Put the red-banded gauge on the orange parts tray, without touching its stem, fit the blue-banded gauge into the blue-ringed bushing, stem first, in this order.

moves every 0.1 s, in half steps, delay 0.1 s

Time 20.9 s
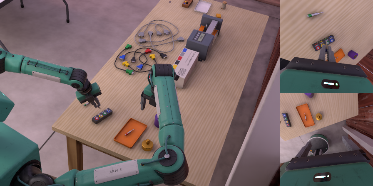C543 R539772512500600499584499446110e542730421 L477831581540591514586458528008e362768579

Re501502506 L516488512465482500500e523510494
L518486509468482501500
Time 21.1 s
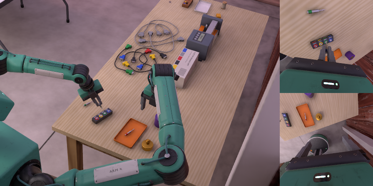C543 R539771512500600499584499446110e542730421 L479829583540592505584462539008e363769579

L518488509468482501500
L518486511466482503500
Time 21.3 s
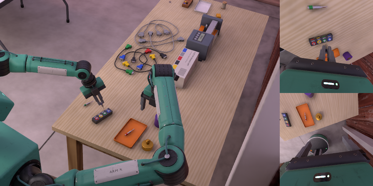C543 R539772512500600499584499446110e542730421 L481828584539592497581467549008e366770578

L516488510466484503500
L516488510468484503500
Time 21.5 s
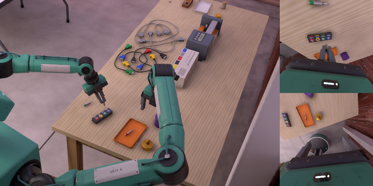C543 R539772512500600499584499446110e542730421 L483827585538592487578475558008e369771577

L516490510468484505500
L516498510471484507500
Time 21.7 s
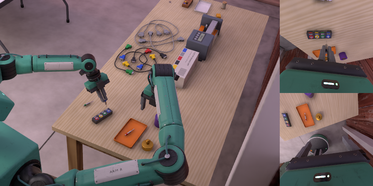C543 R539772512500600499584499446110e542730421 L485826586538590479575484565008e372773576

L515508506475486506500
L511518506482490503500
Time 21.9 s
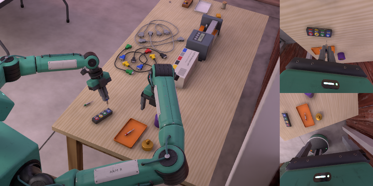C543 R539772512500600499584499446110e542730421 L487827587537589471571493570008e376774574

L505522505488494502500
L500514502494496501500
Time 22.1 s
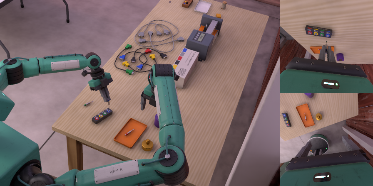C543 R539772512500600499584499446110e542730421 L488829588537587467569498572008e380776573

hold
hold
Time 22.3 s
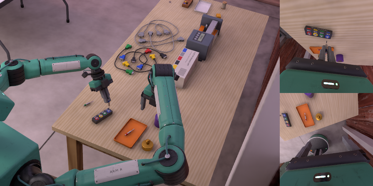C543 R539772512500600499584499446110e542730421 L488831588537587466568500573008e381778572

hold
hold
hold
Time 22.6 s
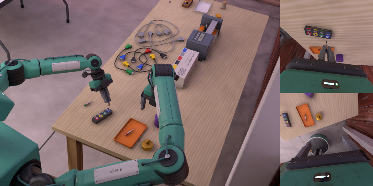C543 R539772512500600499584499446110e542730421 L488831588537587466568500573008e381778572

hold
L498500498500500502500
L498502498505500505500
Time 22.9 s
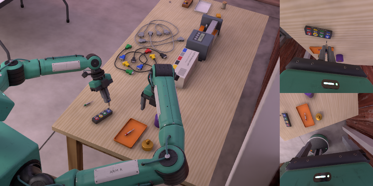C543 R539772512500600499584499446110e542730421 L488831588537587466568500573008e381778572

L498504498508500509500
L498504498512500510500e521480494
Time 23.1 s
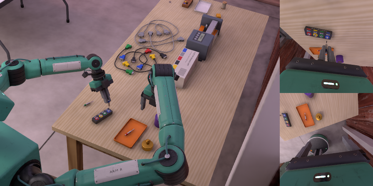C543 R539772512500600499584499446110e542730421 L488831588534588468568500573008e382777572

L496504501512500512500
L496504501512500510500
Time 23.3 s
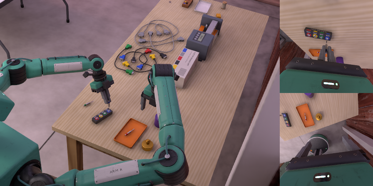C543 R539772512500600499584499446110e542730421 L488832588531591472568500573008e383776571

L496504499510500509500
L498502498507500505500
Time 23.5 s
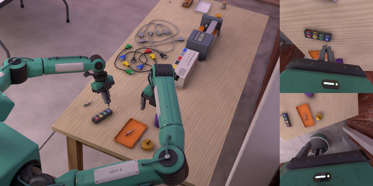C543 R539772512500600499584499446110e542730421 L488833588527593475568499573008e385774571

L498498498503500504500
hold
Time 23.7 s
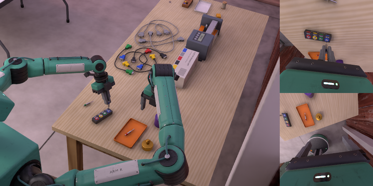C543 R539772512500600499584499446110e542730421 L488833588526594477568499573008e385773571

hold
hold
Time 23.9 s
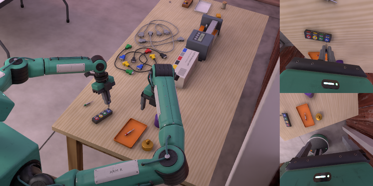C543 R539772512500600499584499446110e542730421 L488833588525594477568500573008e386773570

hold
L496498501500500498504
hold
L496500499
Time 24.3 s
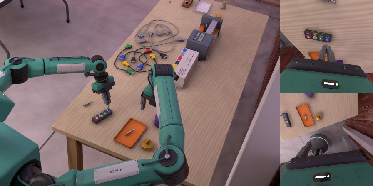C543 R539772512500600499584499446110e542730421 L488833588525594477568500573008e386773571

L498502498
L498504498
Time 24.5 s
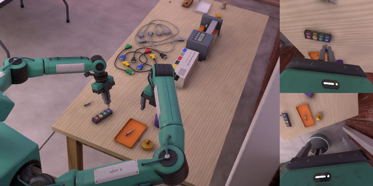C543 R539772512500600499584499446110e542730421 L488833588526594477568499573008e386773571

L498502498
L498502498
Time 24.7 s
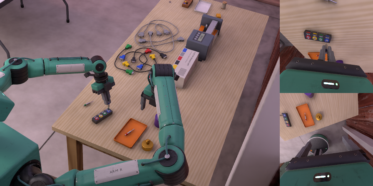C543 R539772512500600499584499446110e542730421 L488834588526594477568499573008e386773571

L496504499
L496506499
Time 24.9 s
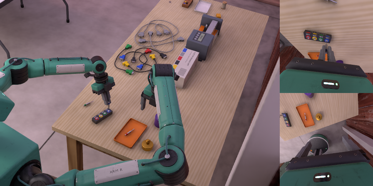C543 R539772512500600499584499446110e542730421 L488834588526594477568499573008e386774571

L496508501
L498508500
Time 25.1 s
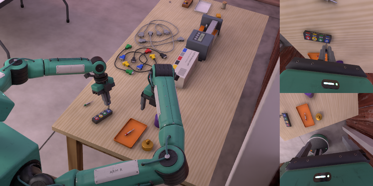C543 R539772512500600499584499446110e542730421 L488835588526594477568499573008e386774570

L498510498
L498512498
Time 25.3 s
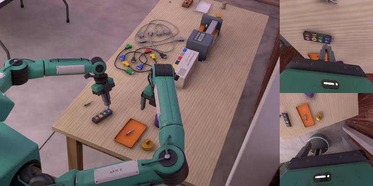C543 R539772512500600499584499446110e542730421 L488836588526594477568500573008e386775570

L496514499
L498508498
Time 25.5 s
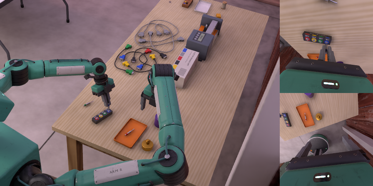C543 R539772512500600499584499446110e542730421 L488837588526594477568499573008e386776570

L496510499
L498508498
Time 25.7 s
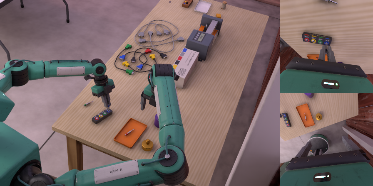C543 R539772512500600499584499446110e542730421 L488838588525594477568499573008e386776570

L498508500
L498504500
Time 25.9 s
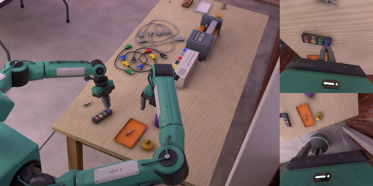C543 R539772512500600499584499446110e542730421 L488840588526594477568499573008e386777570

hold
hold
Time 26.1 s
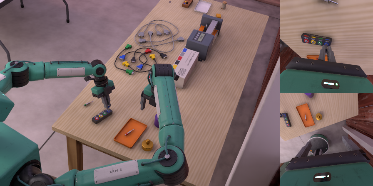C543 R539771512500600499584499446110e542730421 L488840588526594477568499573008e386777570

L498498500
hold
hold
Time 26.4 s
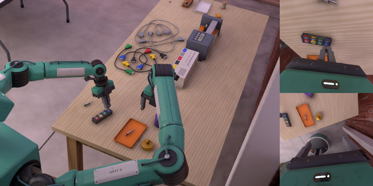C543 R539772512500600499584499446110e542730421 L488840588526594477569499573008e386777570

hold
L498498498
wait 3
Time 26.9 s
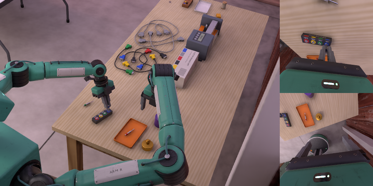C543 R539772512500600499584499446110e542730421 L488840588525594477568499573008e386777570

L498498498500500500512
hold
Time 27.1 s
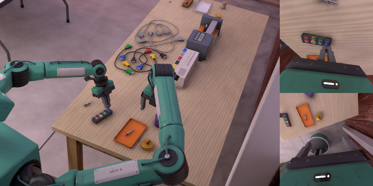C543 R539772512500600499584499446110e542730421 L488840588525594477568500573020e386777570

L496498499500500500521
L494492501
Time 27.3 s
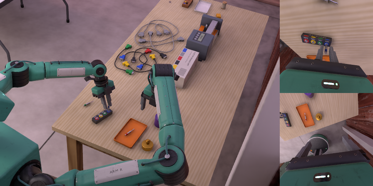C543 R539772512500600499584499446110e542730421 L488840588525594477568500573030e387777570

L492482503
L491464506
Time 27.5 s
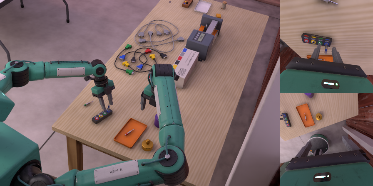C543 R539772512500600499584499446110e542730421 L488838588525594477568500573041e386776570

L487450506
L487436508
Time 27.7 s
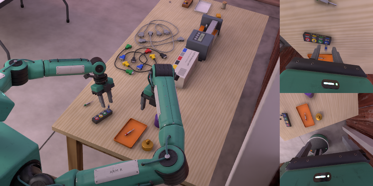C543 R539772512500600499584499446110e542730421 L487834589525594477568500573041e385774571

L487428508
L487422506e497462505
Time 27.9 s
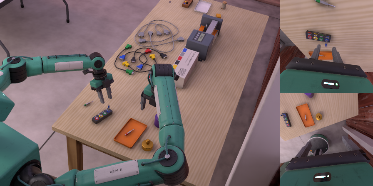C543 R539772512500600499584499446110e542730421 L486828590525594477568499573041e384773571

L485422507e492458503
L487422506e498458502
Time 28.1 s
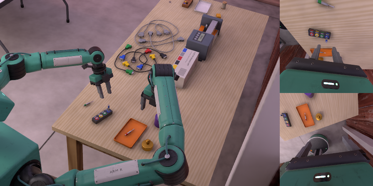C543 R539772512500600499584499446110e542730421 L485820591525594477568499573041e383769572

L487424506
L491436506
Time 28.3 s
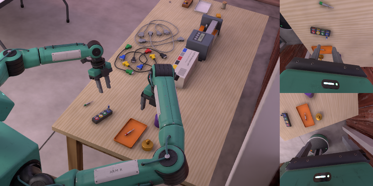C543 R539772512500600499584499446110e542730421 L484812592525594477568499573041e382764573

L493454505
L494476501
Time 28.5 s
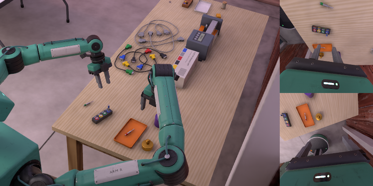C543 R539772512500600499584499446110e542730421 L483806593525594477568500573041e381760573

hold
L496496499
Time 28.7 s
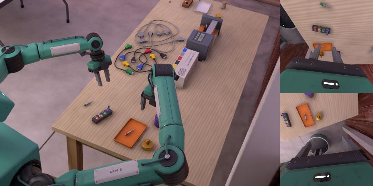C543 R539772512500600499584499446110e542730421 L483804593525594477568500573041e381759573

hold
hold
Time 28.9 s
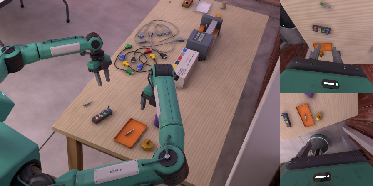C543 R539772512500600499584499446110e542730421 L483804593525594477568500573041e381759573

hold
hold
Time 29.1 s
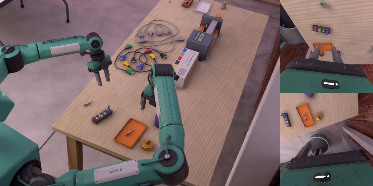C543 R539772512500600499584499446110e542730421 L483804593525594477568500573041e381759573

hold
hold
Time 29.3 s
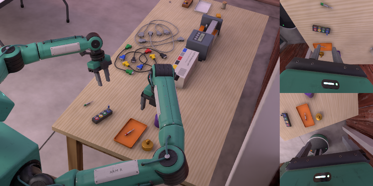C543 R539772512500600499584499446110e542730421 L483804593525594477568500573041e381759573

hold
hold
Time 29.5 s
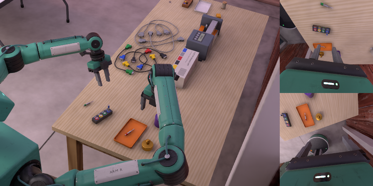C543 R539772512500600499584499446110e542730421 L483804593525594477568500573041e381759573

hold
hold
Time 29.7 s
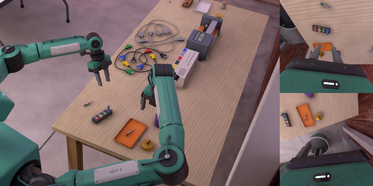C543 R539772512500600499584499446110e542730421 L483804593525594477568500573041e381759573

done
